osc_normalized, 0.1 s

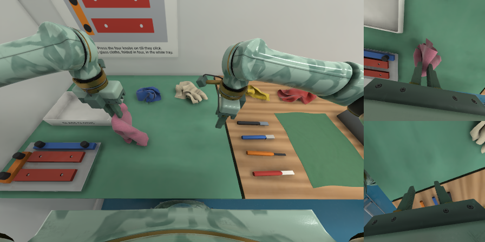R 424 -133 941, -1 1 -100, 98 -17 -1, 50. L 426 224 966, -1 0 -100, -4 -100 0, 13. Base. Head 0 55. Camera 168 0 1292, 57 0 -82, 0 -100 0

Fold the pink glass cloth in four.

[0.000, 0.000, 0.000, 0.000, 0.000, 0.000, 0.10, 0.000, 0.000, 0.000, 0.000, 0.000, 0.000, 0.80, 0.000, 0.000, 0.000, 0.000, 0.000]
